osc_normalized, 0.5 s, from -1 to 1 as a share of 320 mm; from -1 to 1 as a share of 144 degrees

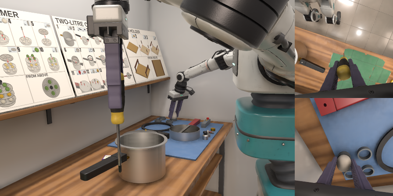R 451 -755 40, 26 -20 -95, 60 80 0, 42. L 382 330 328, 0 0 -100, -26 97 0, 29. Base. Camera 194 789 412, 26 -95 -16, -97 -26 -3

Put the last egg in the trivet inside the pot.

[-0.007, 0.008, 0.071, 0.000, 0.000, 0.000, 0.38, 0.000, 0.000, 0.000, 0.000, 0.000, 0.000, 1.00, 0.000, 0.000, 0.000]
